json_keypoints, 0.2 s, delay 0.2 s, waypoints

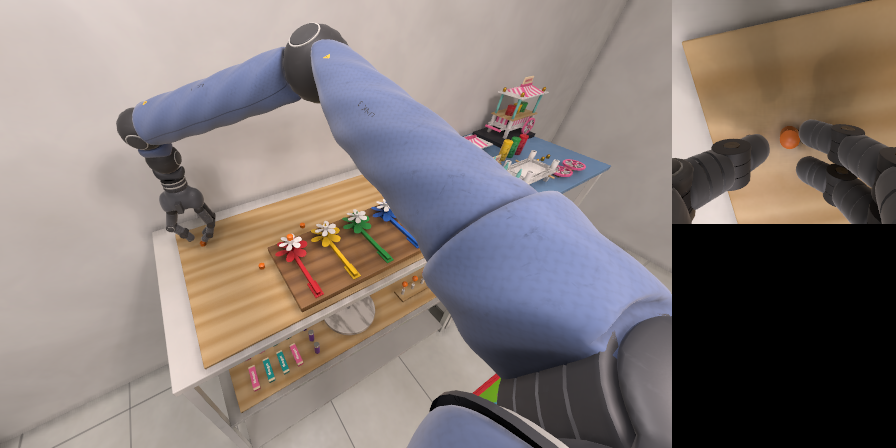R 895 48 56, 0 1 -100, -21 -98 -1, 21, tips 0 -23 177, 15 21 178, -15 21 178. Base. Head -28 41. Camera 133 -42 659, 66 -35 -66, -47 -89 0
{"arm": {"points": [895.2, 47.7, 175.9, 899.7, 68.3, 56.0, 891.0, 28.5, 55.8], "thumb": [0.0, -22.6, 176.9], "index": [15.2, 20.5, 178.4], "middle": [-15.2, 20.7, 178.2]}, "base": [0.0, 0.0, 0.000], "head": [-0.484, 0.718]}

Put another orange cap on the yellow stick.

{"arm": {"points": [895.4, 46.8, 158.7, 899.3, 67.0, 38.7, 890.7, 27.2, 38.7], "thumb": [0.0, -23.1, 176.8], "index": [15.2, 20.6, 178.3], "middle": [-15.2, 20.9, 178.1]}, "base": [0.1, 0.0, 0.000]}
